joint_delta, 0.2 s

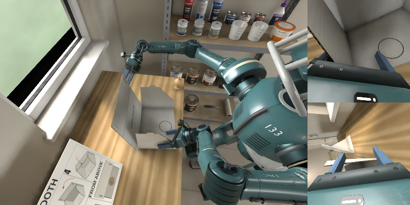R joints 63 71 -52 76 -61 63 -155, 568 -404 182, 55 59 -59, -23 -57 -79, 83. L joints 103 -8 -126 113 -149 74 -83, 415 -99 40, 77 -27 -58, -56 -71 -42, 106. Torso joints 343. Base. Camera 530 203 783, -11 -59 -80, -98 19 0

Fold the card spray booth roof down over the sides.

R510570506610468504548513 L488476482474524493473504 T498 B500500500
